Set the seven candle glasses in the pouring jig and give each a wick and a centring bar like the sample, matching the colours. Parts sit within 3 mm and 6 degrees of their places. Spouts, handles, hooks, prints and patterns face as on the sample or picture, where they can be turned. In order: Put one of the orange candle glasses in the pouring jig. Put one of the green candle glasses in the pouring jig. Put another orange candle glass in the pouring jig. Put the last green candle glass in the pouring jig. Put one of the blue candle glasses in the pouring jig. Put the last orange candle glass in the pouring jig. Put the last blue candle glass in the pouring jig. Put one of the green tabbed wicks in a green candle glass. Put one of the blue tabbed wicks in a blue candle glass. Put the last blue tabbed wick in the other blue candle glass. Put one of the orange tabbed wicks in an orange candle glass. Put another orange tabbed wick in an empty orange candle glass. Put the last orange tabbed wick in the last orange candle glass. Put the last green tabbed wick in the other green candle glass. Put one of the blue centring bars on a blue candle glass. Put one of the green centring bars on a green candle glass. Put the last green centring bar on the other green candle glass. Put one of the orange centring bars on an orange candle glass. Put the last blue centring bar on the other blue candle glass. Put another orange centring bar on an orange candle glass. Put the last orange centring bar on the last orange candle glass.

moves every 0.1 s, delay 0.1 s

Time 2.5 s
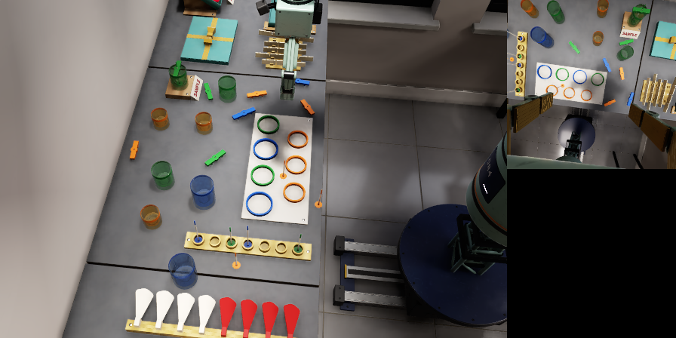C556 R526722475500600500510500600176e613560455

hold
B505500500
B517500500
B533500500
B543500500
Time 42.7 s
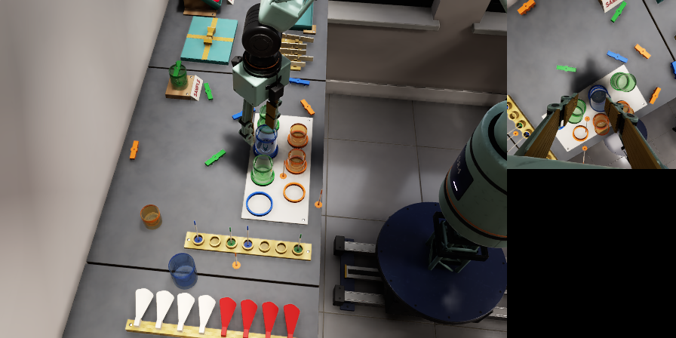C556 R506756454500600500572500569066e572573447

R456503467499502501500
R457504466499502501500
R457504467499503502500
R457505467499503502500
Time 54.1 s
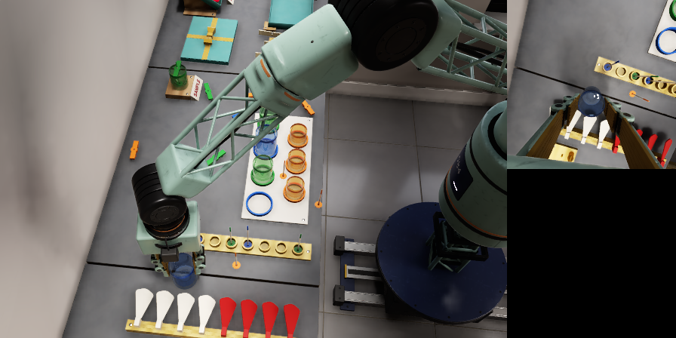C556 R462768360499600500600501508061e549609391

R504469504500498500500
R506457507500497500500
R511449512500496499500
R515448517500494499500
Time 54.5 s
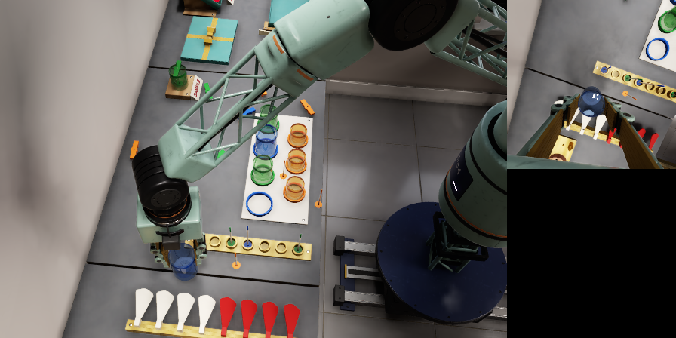C556 R464751363499600500599501512061e556598395

R520453524501491499500
R525458529501489499500
R530470534501488498500
R535482539501486498500
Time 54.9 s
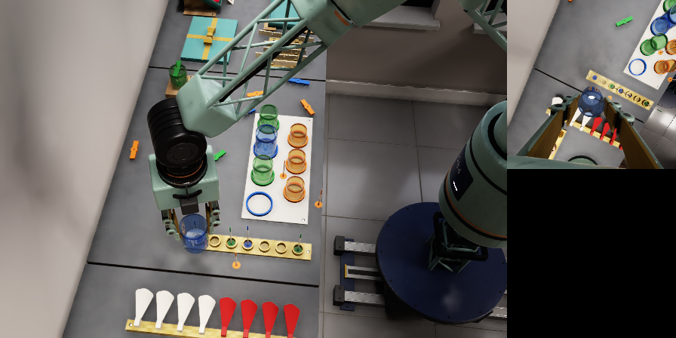C556 R475734375498600500596502527061e568581403

R537496542501485498500
R538506542501484498500
R536516541501484498500
R535521539501485498500
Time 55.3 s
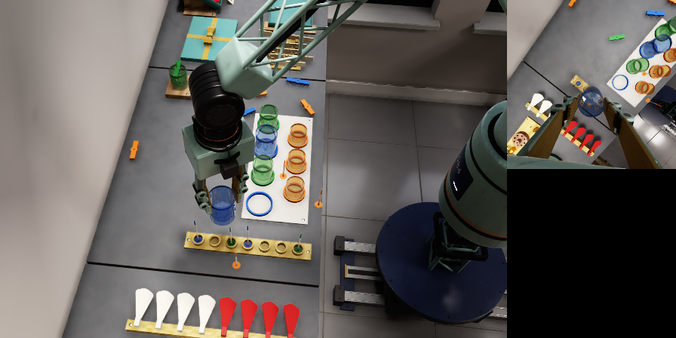C556 R488735390498600499589502546061e575573411

R533525538502486498500
R532529536502487498500
R528534532501489498500
R524536526501490498500
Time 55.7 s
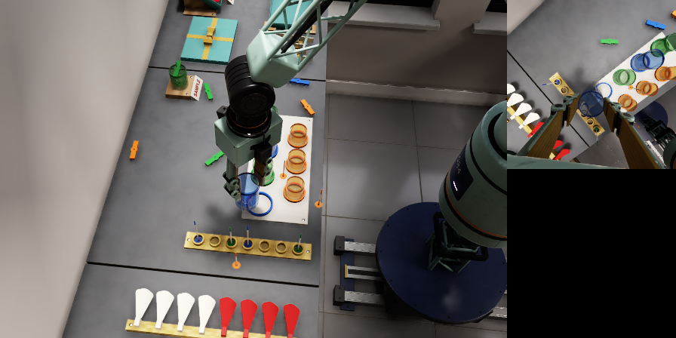C556 R502747406498600499577502563061e577570418

R517533518501493499500
R510527511501496499500
R504517505
R501508502
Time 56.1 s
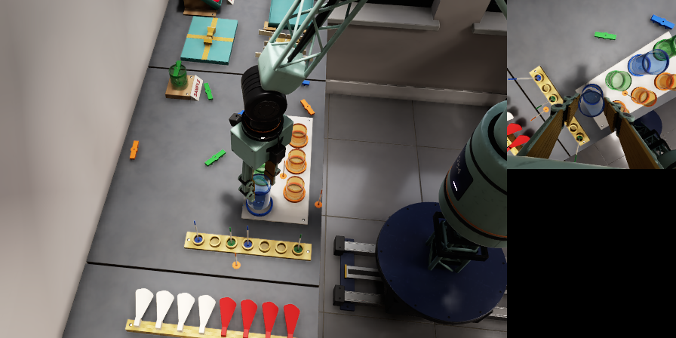C556 R508761413500600499571501570061e571575422

R500501500501500500500
hold
hold
hold
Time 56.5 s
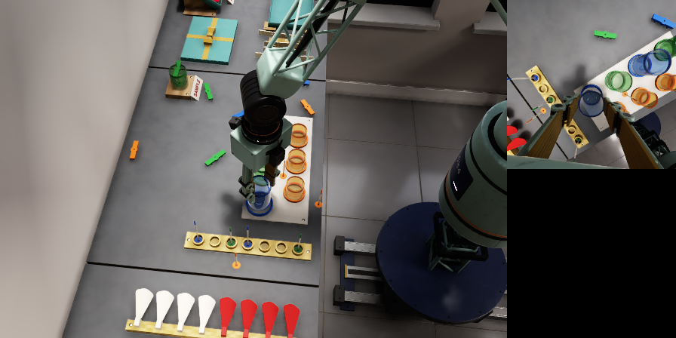C556 R508762413500600500571500570061e569577421

R501500500
R501502500
R500505499
R500508499
R500508500
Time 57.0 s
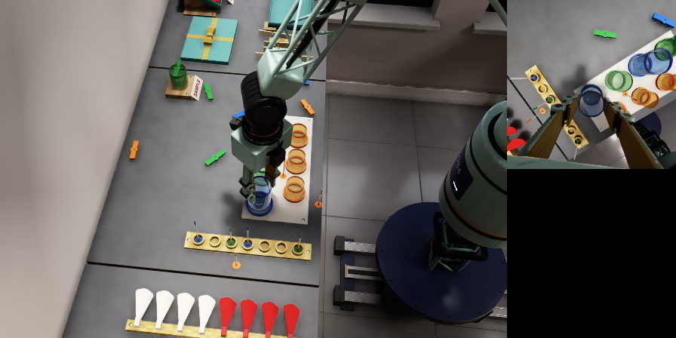C556 R508763413500600500571500570061e568577421

R501506500
R501503500
R500502500500500500512
hold
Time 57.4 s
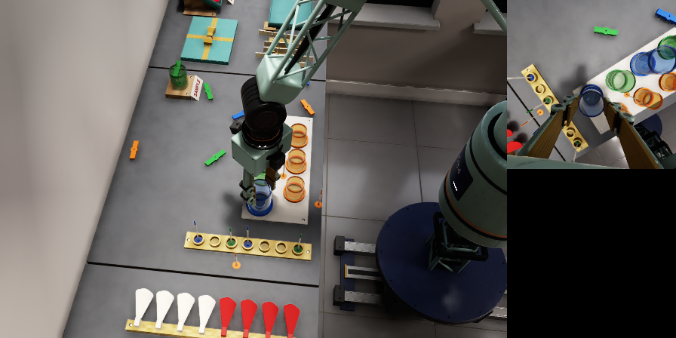C556 R509766413500600500571500570061e566579421

hold
hold
hold
hold
R500494500
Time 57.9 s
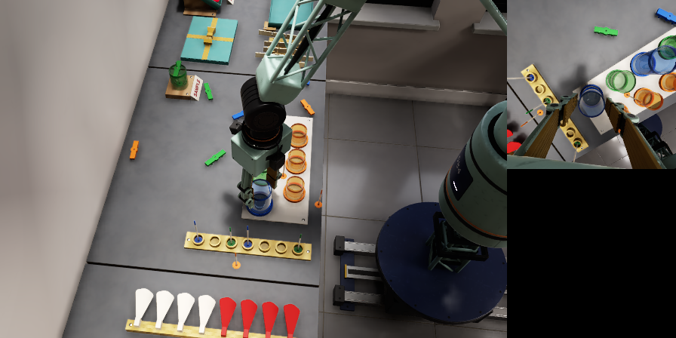C556 R508767413500600500571500570073e566579421

R500488500
R499479498
R497475495500499500460
R490476485500497500460
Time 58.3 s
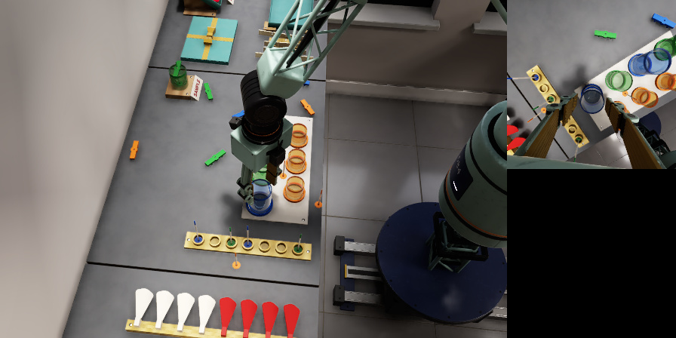C556 R508760412500600500571500570073e569576421

R483481475500495500460
R476489464500494499460
R473494460500493499463
R472498459500493500500
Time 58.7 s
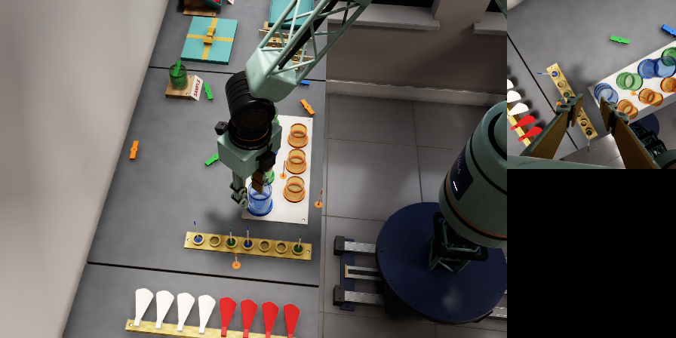C556 R500753401500600500566500575039e572575416

R474500462499494501500
R479501469499495501500
R484502477499496501500
R492503488499497501500
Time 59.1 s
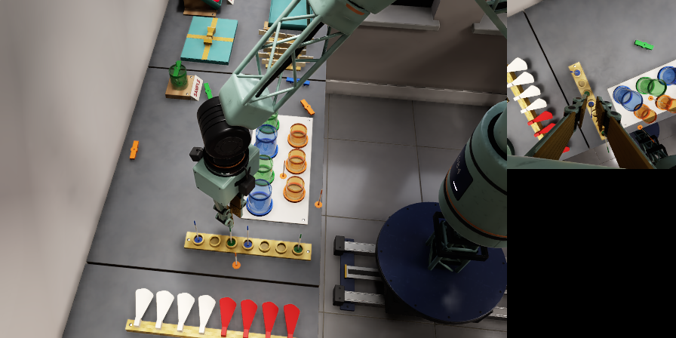C556 R490753386501600501559498581023e568581407

R497503496
hold
hold
R500501500
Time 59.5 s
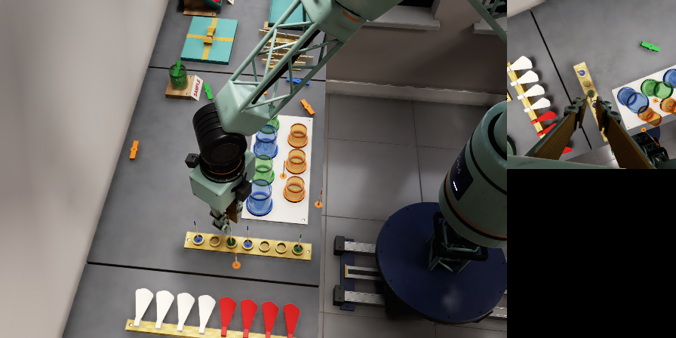C556 R489753384500600501558499582023e566582405

hold
hold
hold
R500505499
R500511499
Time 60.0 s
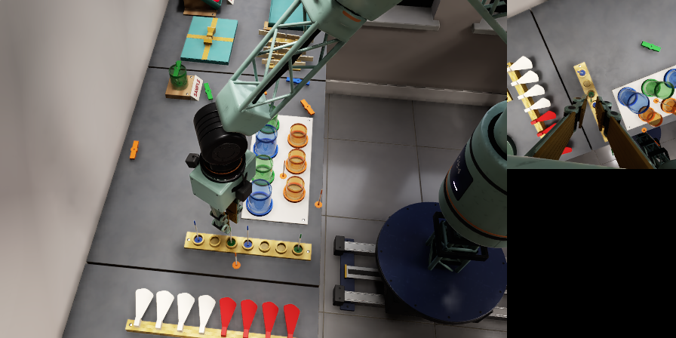C556 R489754384500600500558500582023e566582405

R500518499
R500520500
R500516500
R500507500
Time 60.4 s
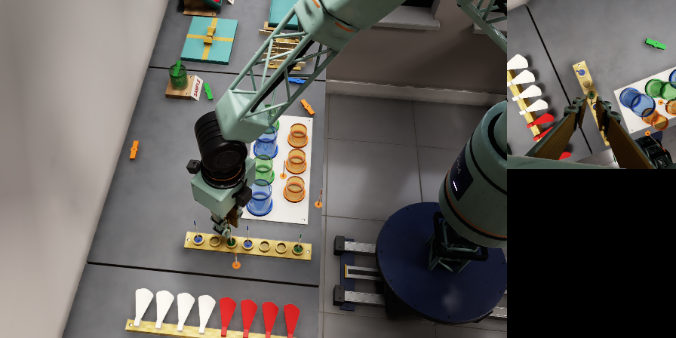C556 R489761384500600500558499582023e562587404

R500501500
hold
hold
R500500500500500500477
hold
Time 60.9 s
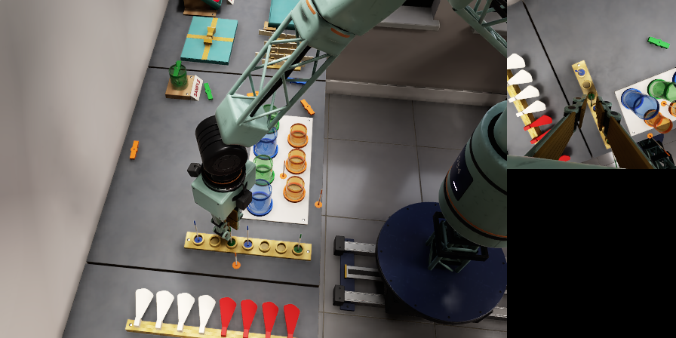C556 R489762384500600500558500582023e562587404

hold
hold
hold
hold
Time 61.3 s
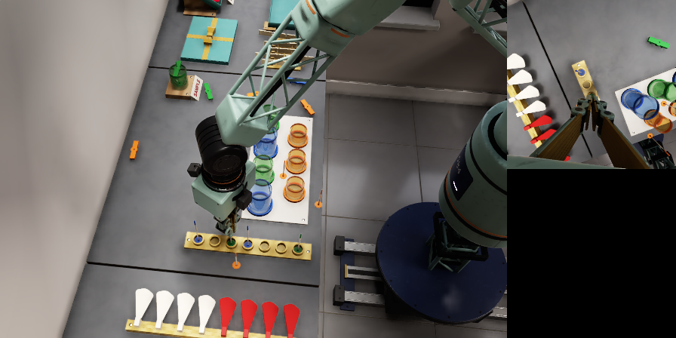C556 R489762384500600500558500582002e562587404

hold
hold
R500494500
R500487501
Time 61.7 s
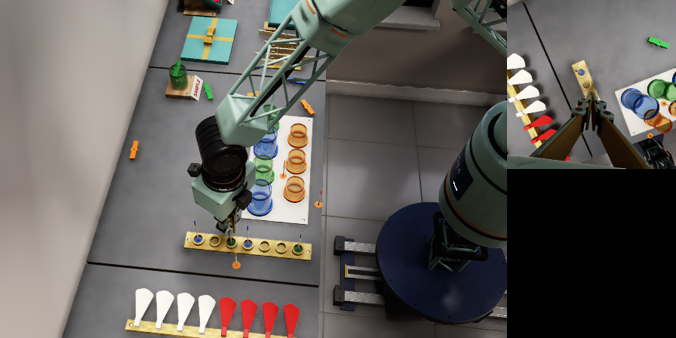C556 R489762384500600500558500582001e562587404

R502474504
R503465509
R508461519
R511464530
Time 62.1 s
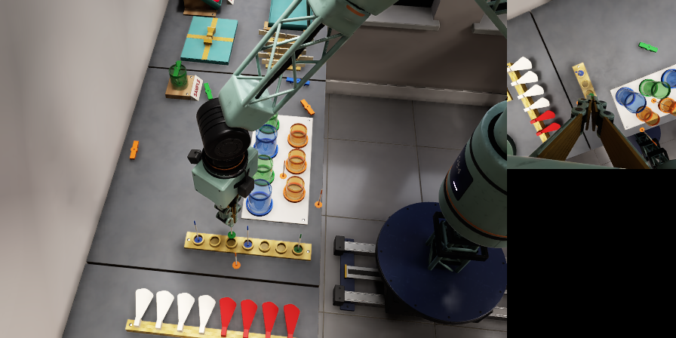C556 R490750386499600500558501582001e567581406

R515470539
R517476543
R518485546
R519491548
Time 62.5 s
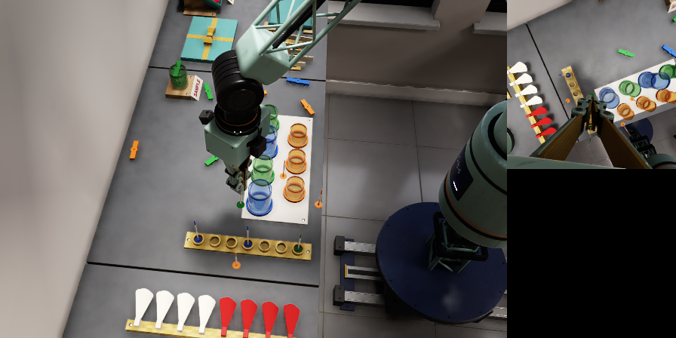C556 R497738405499600499558502582001e579568420

R519498549
R519502549
R518507547
R517510543
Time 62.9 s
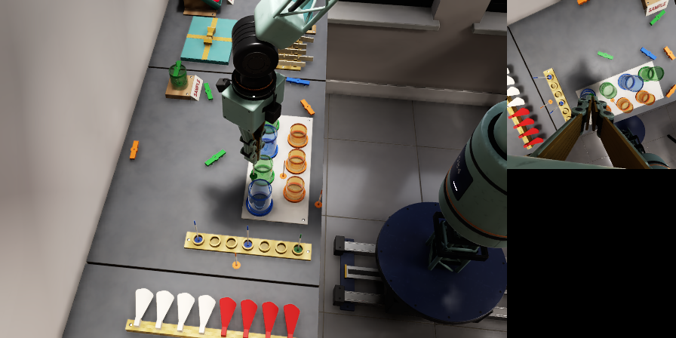C556 R505738426499600499558502582001e583564431

R513513534
R509513524
R505510513
R502506505
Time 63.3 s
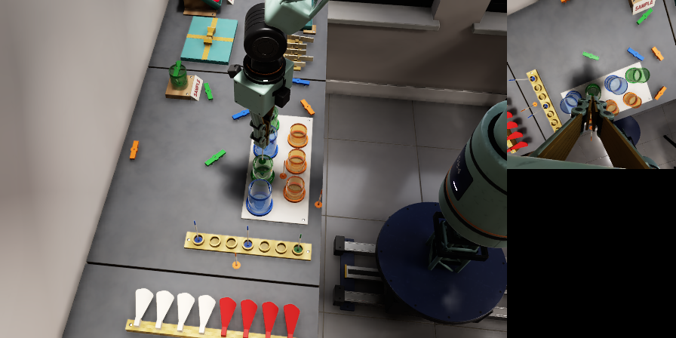C556 R509743437500600499558501582001e582565437

R500503500501500500500
R500501499
hold
hold
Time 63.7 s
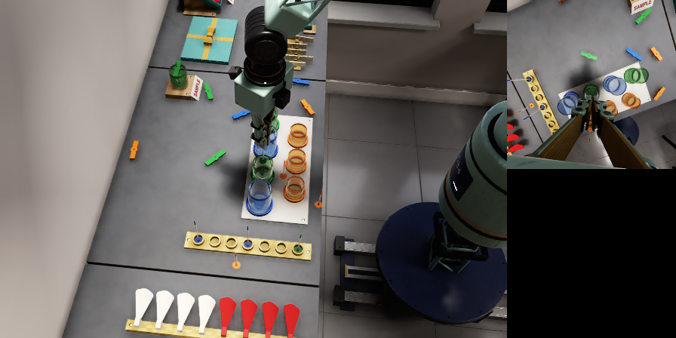C556 R509743437500600500558500582001e582565437

R500504500
R500509500
R500517500
R500523500
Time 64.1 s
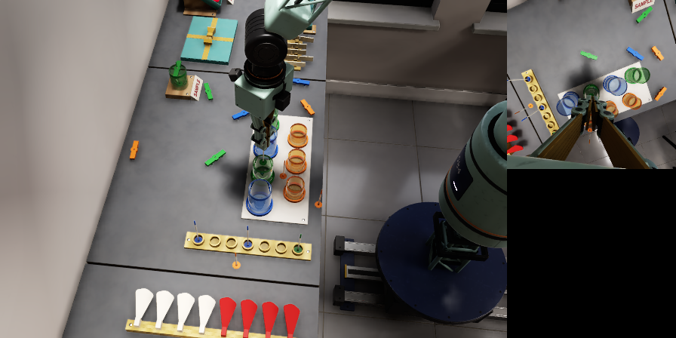C556 R510746437500600500558500582001e581566437

R499529500
R500529500
R500524500
R500518500
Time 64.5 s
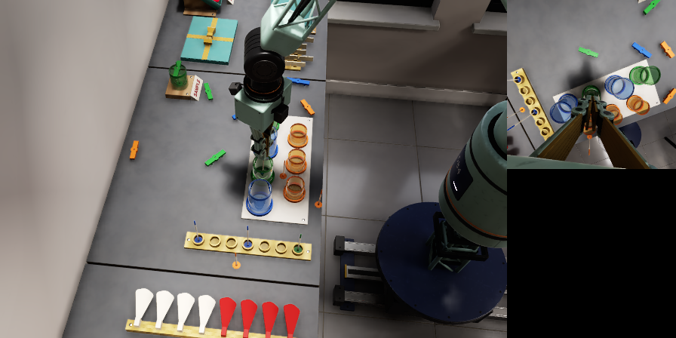C556 R510758437500600500558500582001e573572437

R500510500
R500505500500500500517
R501501500
hold
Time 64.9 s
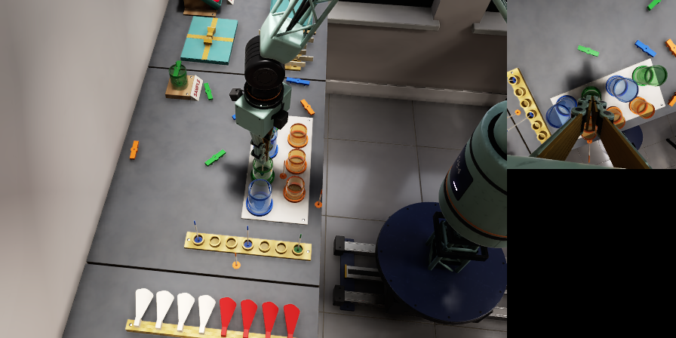C556 R510761437500600500558500582002e570575437

hold
hold
hold
hold
hold
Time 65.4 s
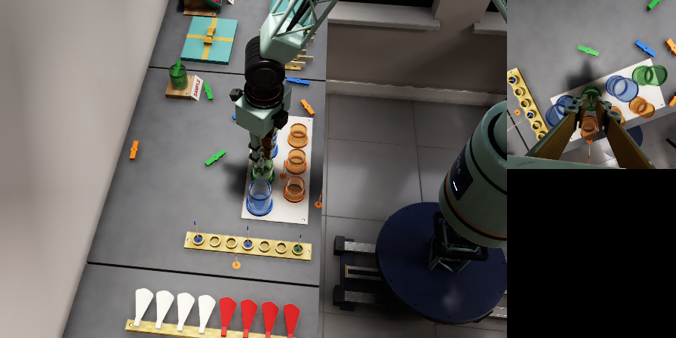C556 R510762437500600500558500582023e569575437

hold
R500494500
R499486500
R497476497
R492472491
R483476479500500500500
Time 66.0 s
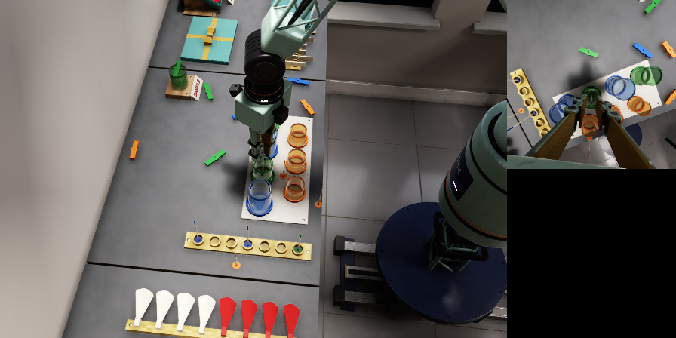C556 R509756436500600500558500582023e573572436

R474484469
R467493461
R465498458
R464500456
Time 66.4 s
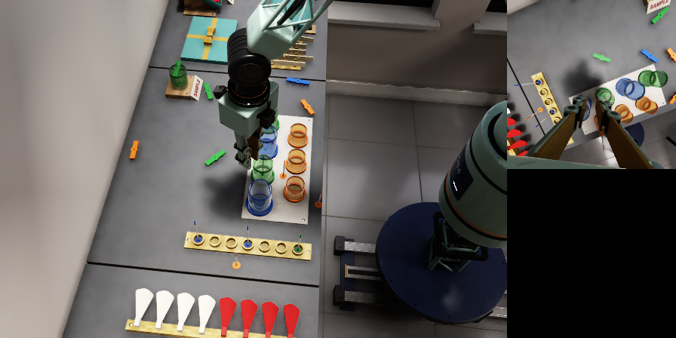C556 R499748424500600500558499581023e574572429

R464501456
R464501457
R464502458
R465503458
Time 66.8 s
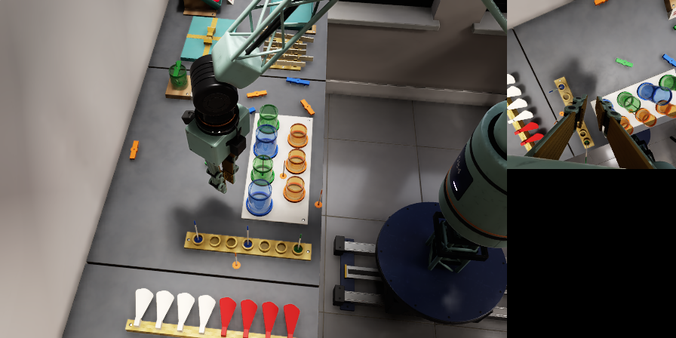C556 R484748406501600501558498581023e566580419

R467503460
R473503467
R479502476
R488502486
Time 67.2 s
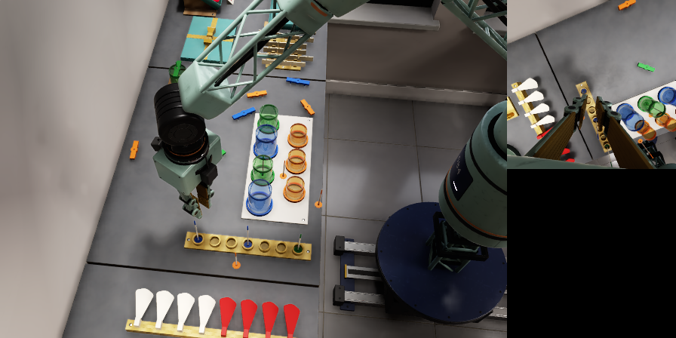C556 R471749390502600501558498581023e559589409

R494502494
R498502499
hold
hold
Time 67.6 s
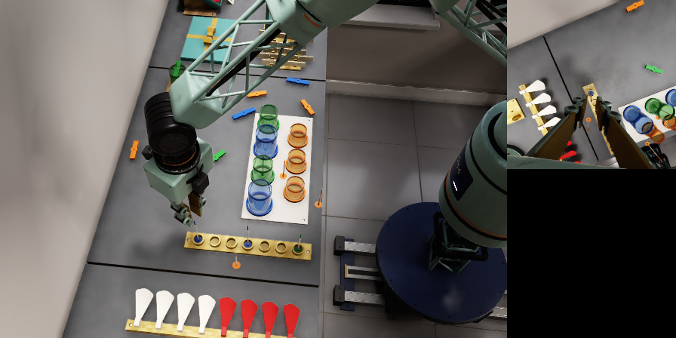C556 R467749386500600501558499582023e557592407

hold
hold
R500506500
R500512500
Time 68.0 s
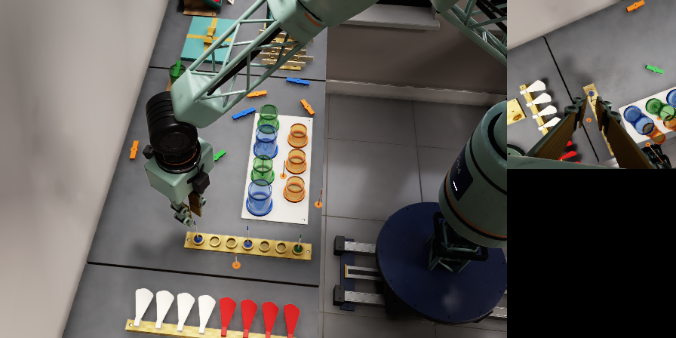C556 R467750386500600500558500582023e557592408

R500519499
R500520500
R500515500
R500507500
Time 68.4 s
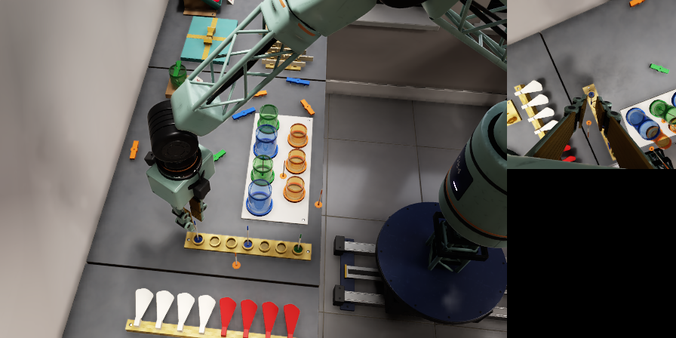C556 R467756386500600500558500582023e555595407

hold
hold
hold
R500500500500500500477
hold
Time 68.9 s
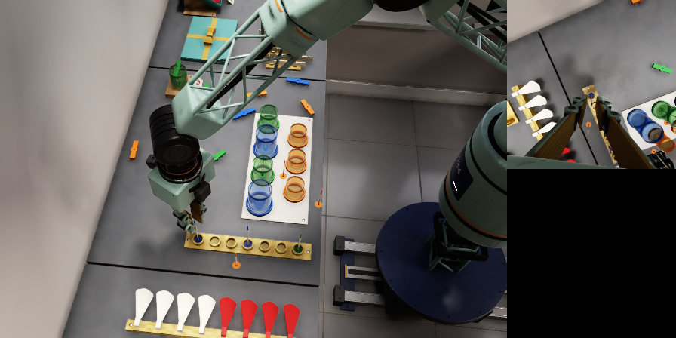C556 R467758386500600500558500582023e554596407

hold
hold
hold
hold
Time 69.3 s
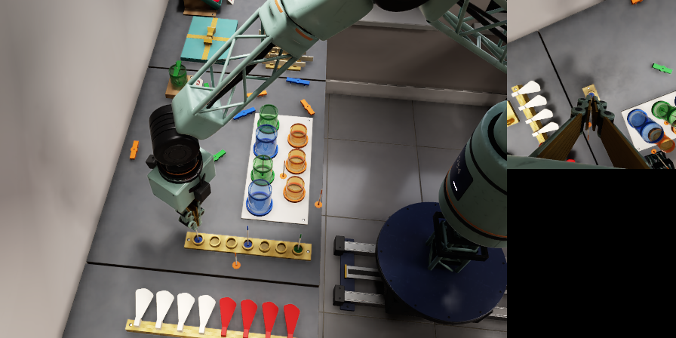C556 R467758386500600500558500582002e554596407

hold
hold
R500495500
R501488501
R505480507
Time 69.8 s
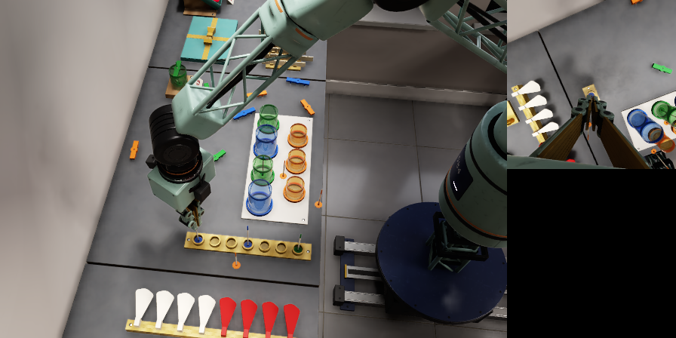C556 R467758386500600500558500582001e554595407

R509476515
R515476527
R522480537
R525484542
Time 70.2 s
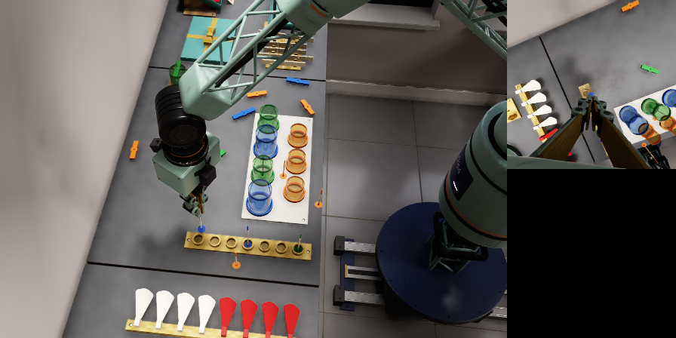C556 R471748392499600500558501582001e560587411

R527485544
R527487544
R527488545
R526488545
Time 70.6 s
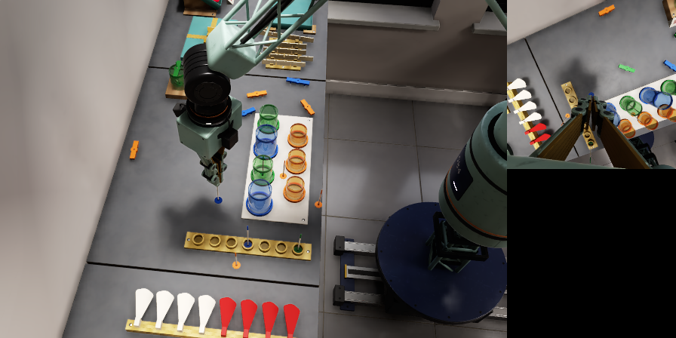C556 R482742410498600499558502582001e569577422

R526489545
R528490545
R527490545
R527491546
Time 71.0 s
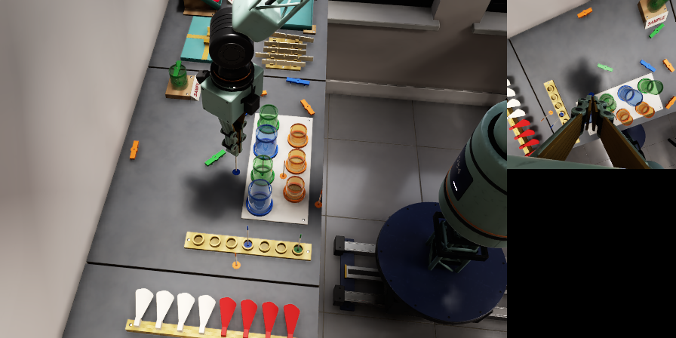C556 R493737429499600499558502582001e578569433

R527492545
R526495544
R525498541
R520501534
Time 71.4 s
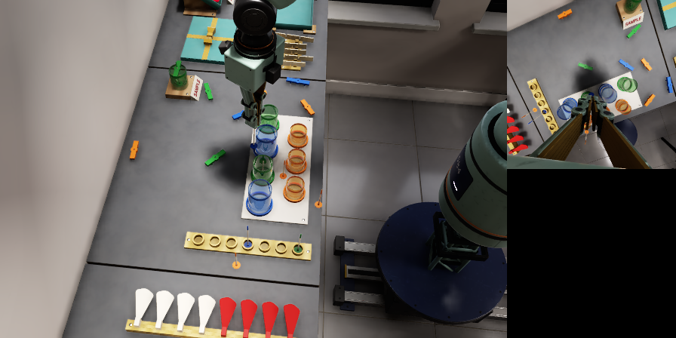C556 R506734450499600499558502582001e587562446

R514502525
R508504515
R504503507
R501502502
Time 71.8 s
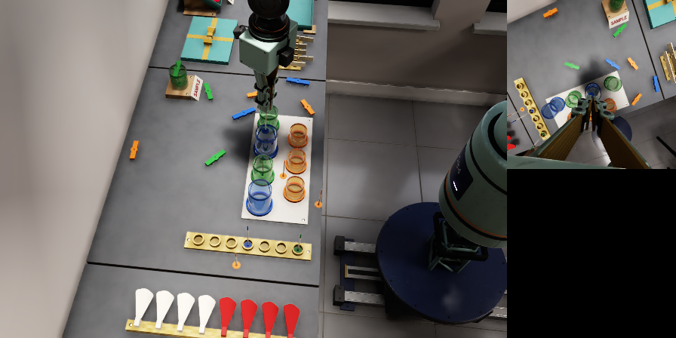C556 R511734459499600499558501582001e589561449

hold
hold
R500505500
R500511500
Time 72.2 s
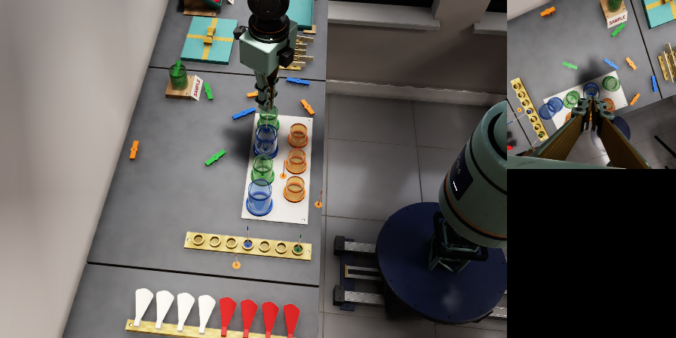C556 R512735460500600500558500582001e588561449

R499521500
R499528500
R500534500
R500534500
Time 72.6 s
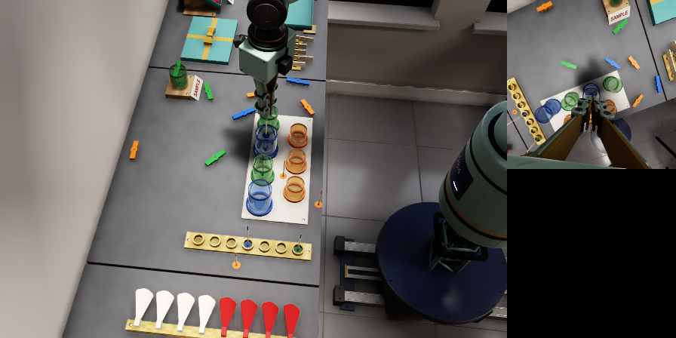C556 R511743460501600500558500582001e583565450

R500529500
R500522500
R501514500
R500507500500500501517
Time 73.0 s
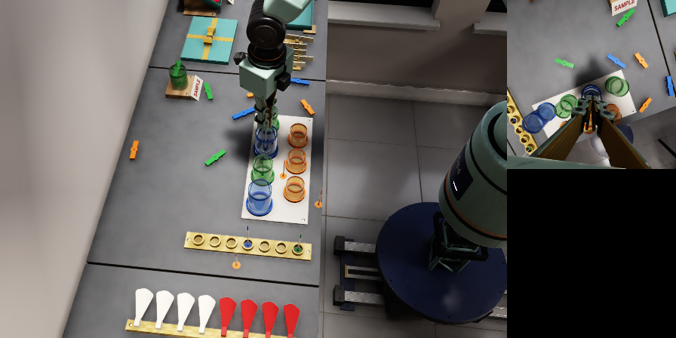C556 R512756460500600500558500582001e574572451

hold
hold
hold
hold
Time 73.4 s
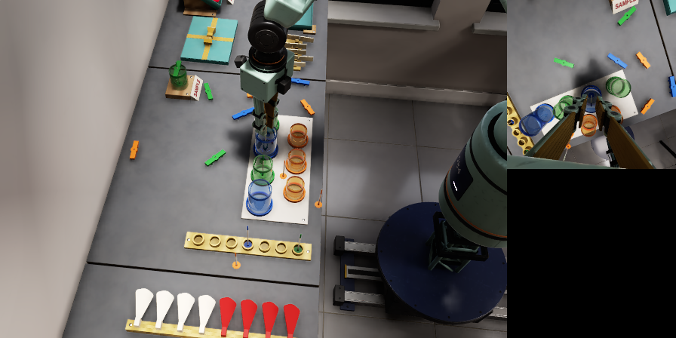C556 R511757460500600500558500582023e574573451

hold
hold
hold
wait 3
R500494500
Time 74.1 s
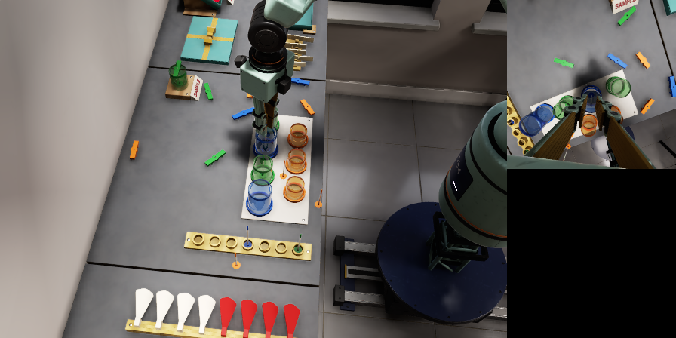C556 R512757460500600500558500582023e574572451

R500486499
R500479495
R498478489
R495484474
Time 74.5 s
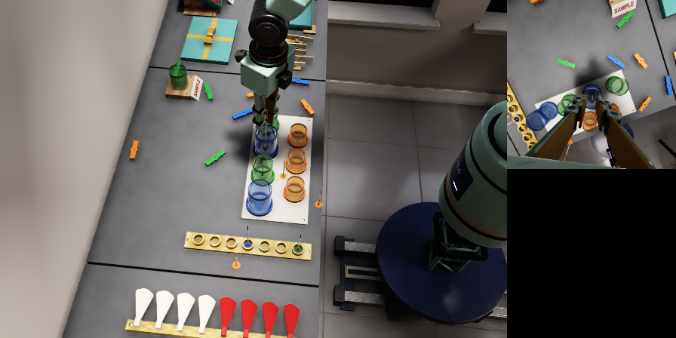C556 R511750458499600500558501582023e579568449

R493491459
R492497449
R492499446
R492501445
